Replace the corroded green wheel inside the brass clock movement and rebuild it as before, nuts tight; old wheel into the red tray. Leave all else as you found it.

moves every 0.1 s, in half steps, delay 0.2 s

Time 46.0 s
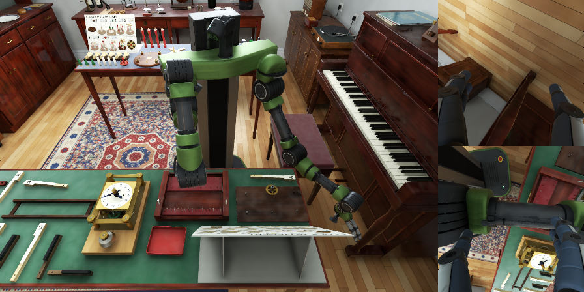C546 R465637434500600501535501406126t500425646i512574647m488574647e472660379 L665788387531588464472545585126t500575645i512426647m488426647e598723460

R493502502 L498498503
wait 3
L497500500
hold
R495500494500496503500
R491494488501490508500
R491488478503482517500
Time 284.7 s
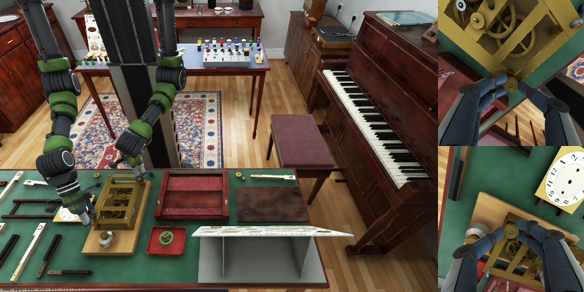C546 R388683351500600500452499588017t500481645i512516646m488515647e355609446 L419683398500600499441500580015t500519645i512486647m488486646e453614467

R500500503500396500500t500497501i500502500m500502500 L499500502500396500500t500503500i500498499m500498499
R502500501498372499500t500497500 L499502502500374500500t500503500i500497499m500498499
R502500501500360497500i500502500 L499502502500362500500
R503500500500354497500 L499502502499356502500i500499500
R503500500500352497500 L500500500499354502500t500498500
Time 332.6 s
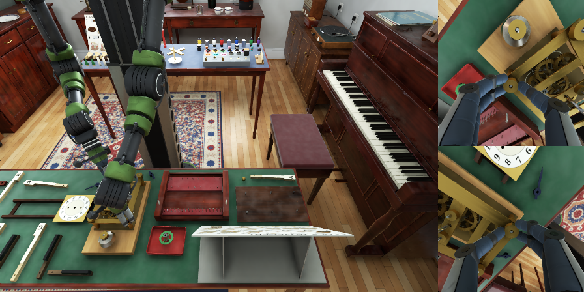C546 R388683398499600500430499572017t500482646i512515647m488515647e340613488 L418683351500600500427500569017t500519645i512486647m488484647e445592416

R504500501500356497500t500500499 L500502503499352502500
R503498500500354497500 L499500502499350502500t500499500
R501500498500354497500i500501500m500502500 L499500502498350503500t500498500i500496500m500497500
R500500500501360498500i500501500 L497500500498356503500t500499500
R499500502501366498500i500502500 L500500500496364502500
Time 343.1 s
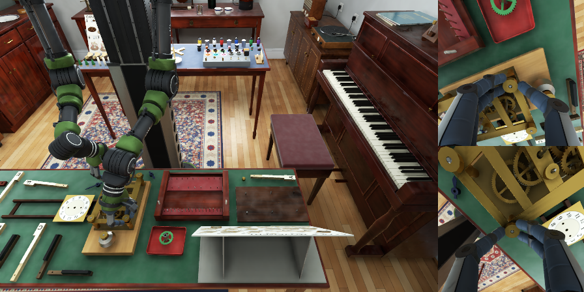C546 R388683399500600500442500418017t500483645i512516647m488517647e350613465 L419683350500600500450500414018t500519645i512484647m488484647e449609447

R500500500500640500500t500509497m500493498 L499500502500644503500t500491497i500505498
R500500500498644499500 L499500502500650503500
R500500500498646499500m500494498 L500500503502650504500
R499500502498644499500 L499500504502650504500
R499500502498638499500 L499498504502642504500
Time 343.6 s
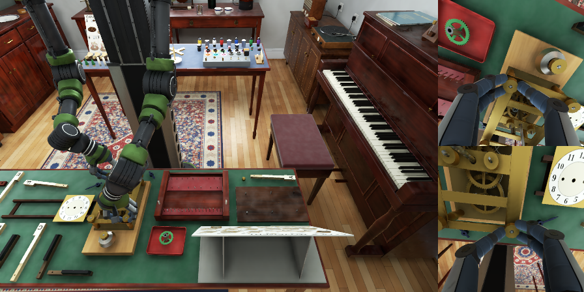C546 R388683398499600501400499490015t500483645i512515646m488515646e345614478 L418684350502600500401502483015t500518645i512486646m488485646e449605436

R499502502497628500500 L502498504502632501500
R500500500496604499500t500506498i500497499m500497499 L502498504502608501500t500495498i500503499m500503499
R500500500496566499500t500501500i500499500m500499500 L502498504503570500500t500499500i500501500m500501500
Rt500499500i500502500m500502500 L500498503503534500500t500501500i500499500m500498500
Rt500497500i500503500m500503500 Lt500503500i500497500m500497500
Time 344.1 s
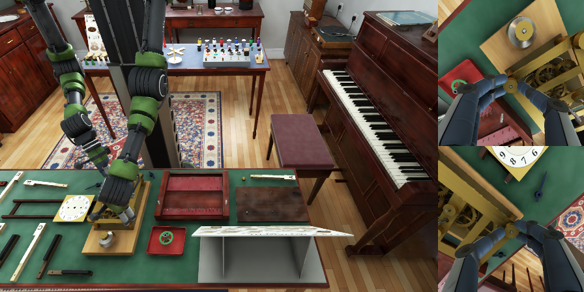C546 R388683398499600501432498573015t500483645i512514646m488515646e340613488 L418684351500600499428501570015t500518645i512486645m488485646e445592416

Rt500496500i500504500m500503500 L500500503t500502500
hold
Rm500502500 Lt500499500
R500502503i500502500
R500502503500496500500 L502502501500496500500
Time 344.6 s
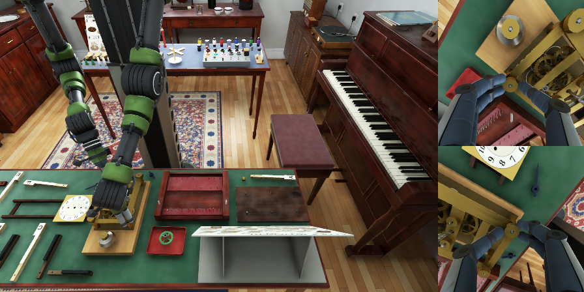C546 R388683398500600500443500582024t500478646i512519647m488519647e339613488 L418683351500600500440500580021t500521645i512483646m488482646e444588412

R500502503500468500500m500501500 L502502501500468500500
R500502503500432500500 L502502501500432500500
R502502504500400500500 L500502503500398500500
R503500502498378499500 L500502503500376500500
R504500501498366499500 L499500502499362502500
R503500500500358497500 L500500500499354502500
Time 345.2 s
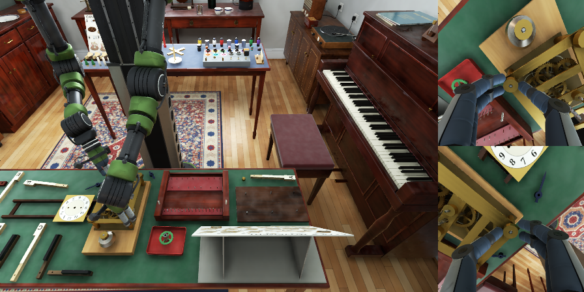C546 R388684399499600501422499563025t500478646i512520647m488520647e341613488 L418683351500600500420500559021t500520645i512482646m488482646e446594418

R503500500500354497500 L500500500499352502500
R502500501500354497500 L499500502499352502500
R502500501501358498500 L499500502499356502500t500499499
R502500501501366498500 L499500502496362502500
R500500503503378500500t500505500i500496500m500496500 L498500499496376502500t500501500i500502501m500503501
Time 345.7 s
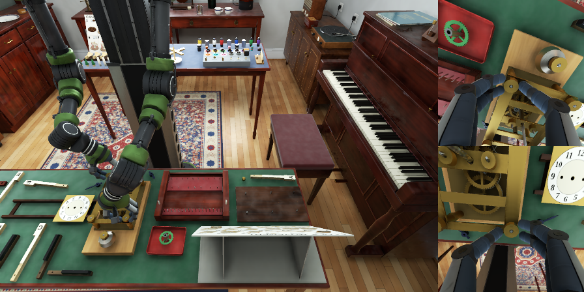C546 R388684399499600499404499473026t500478646i512520647m488520647e346614476 L419683350501600501406502466021t500521645i512482646m488482646e449606438

R500500503503414500500t500506500i500495500m500495500 L497500498496412502500t500501501i500503501
Rt500506500i500495500 Lt500501501m500504501
Rt500501500i500495500m500495500 L497500500i500505500m500501500
R500502503500502500500t500504498i500497499m500498499 L499500502500500500500i500505500
R502502501500534500500t500508497i500494498m500495498 L498502503500536500500t500497499i500502499m500505498
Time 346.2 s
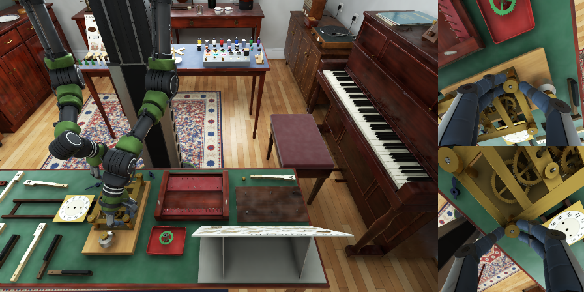C546 R388683399501600500447500415019t500482646i512518647m488518647e350613464 L419683350500600500454500411021t500522646i512484647m488483648e448609447

R502502501500570500500t500511496i500492497m500493497 L498502503500572500500t500493498i500504498m500508497
R502502501500602500500i500492497 L499502502500606500500t500490497i500507497m500510497
R500500500500624500500i500492497m500491497 L499500502499626502500t500492498i500506498m500507498
R500500500500636500500 L497500500499640502500i500506498
R500500500498642499500 L496500502500646503500t500494498i500505498m500504498
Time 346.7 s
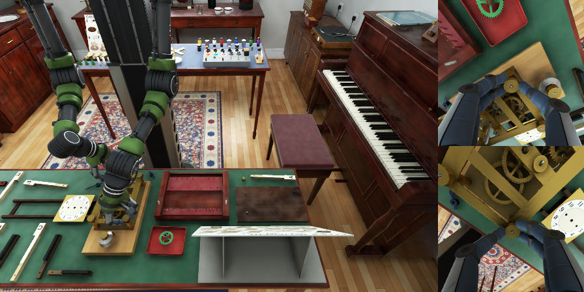C546 R388683399500600500426500433016t500483645i512516647m488517647e348614468 L419684351501600501432501427017t500520645i512486646m488486646e449609445

R499500502498644499500 L498500503500650503500
R499500502498646499500 L498500503500650503500
R499500502498640499500 L498498503500644503500
R499500502497632498500 L499498504500636503500
R499500502496618499500 L499498504502620501500
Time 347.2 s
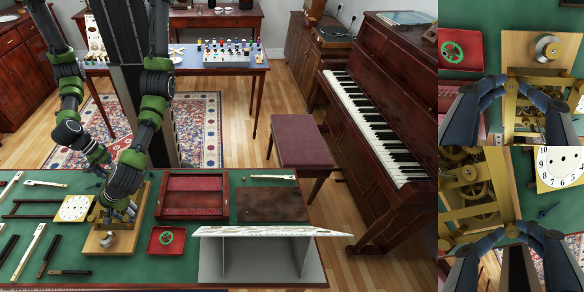C546 R388683398499600501403498522016t500483645i512515646m488516646e343614482 L419684351501600499401502517017t500520645i512486646m488486646e448601429

R500500503496582499500 L499498504502584501500
R502500501496538499500t500508497i500496498m500495498 L499498504503540500500t500496499i500504499m500504499
R500500503497482500500t500503499i500499499m500498499 L499500504502482501500t500499500i500502500m500501500
R500500503499436502500t500499500i500501500m500501500 L500500503500434500500t500501500i500500499m500499500
R502500504500400500500t500498500i500502500m500502500 L500500503500396500500t500503500i500499499m500499499
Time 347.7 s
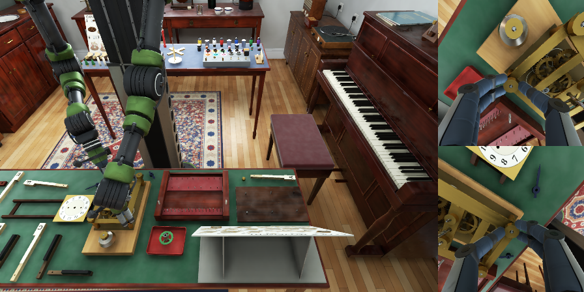C546 R388684398500600501441499580016t500482645i512515646m488516646e339613488 L418684351500600499437500578017t500520645i512485647m488485646e444589413

R502500504500376500500t500497500i500503500m500504500 L499500502500372500500i500498500m500499500
R503500502500364497500m500503500 L499500502499358502500i500498500m500499500
R503500500498356496500 L497500500499352502500t500499500m500499500
R501500498500354497500 L497500500499348502500t500498500
R501500498500354497500i500501500 L498500499498348503500i500499500m500499500
